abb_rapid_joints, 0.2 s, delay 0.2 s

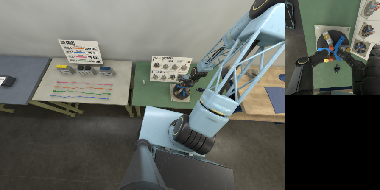R joints 14 42 4 132 -27 1 6, 530 -80 196, 8 2 -100, 98 17 8, 25, tips 0 -25 176, 30 121 160, 0 23 178, -30 125 157. Torso joints 846. Camera -4 216 1072, 37 9 -92, 23 -97 0
MoveAbsJ [14.3,42.2,3.9,132.2,-27.4,1.3,5.8], vmax, fine, tool0;
g_MoveTo 25.3;
Set_thumb [0.0,-25.3,176.1];
Set_index [30.3,121.4,160.0];
Set_middle [0.0,23.4,178.1];
Set_ring [-30.3,124.7,157.0];
Set_torso [845.7];

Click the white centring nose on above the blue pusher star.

MoveAbsJ [12.2,42.2,4.4,132.3,-23.7,1.5,9.4], vmax, fine, tool0;
g_MoveTo 36.3;
Set_thumb [0.0,-31.3,176.2];
Set_index [30.3,124.5,156.9];
Set_middle [0.0,29.4,178.1];
Set_ring [-30.3,123.7,157.0];
